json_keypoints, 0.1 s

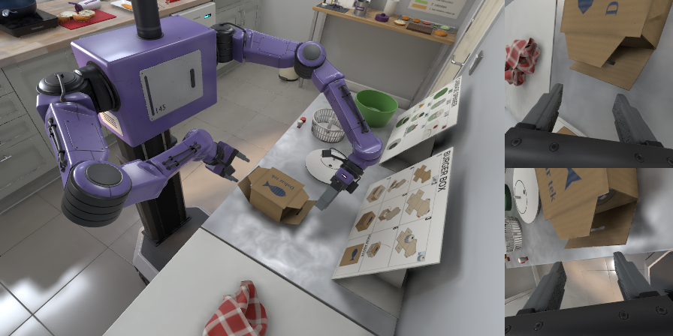R 307 83 79, 25 62 -74, 5 -77 -63, 67. L 595 142 82, -13 -69 -71, -6 72 -69, 70. Base. Camera 716 -426 747, -40 58 -71, 77 63 8
{"right": {"points": [277.7, 7.5, 167.9, 305.2, 115.9, 106.5, 309.8, 49.1, 51.7]}, "left": {"points": [610.9, 224.9, 167.4, 592.4, 174.1, 51.3, 597.6, 109.5, 113.5]}, "base": [0.0, 0.0, 0.000]}

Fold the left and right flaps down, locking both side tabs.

{"right": {"points": [281.4, 8.7, 161.4, 308.9, 117.0, 100.0, 313.8, 50.3, 45.2]}, "left": {"points": [607.4, 217.9, 157.1, 589.0, 168.2, 40.4, 594.0, 103.0, 102.0]}, "base": [0.1, 0.0, 0.000]}
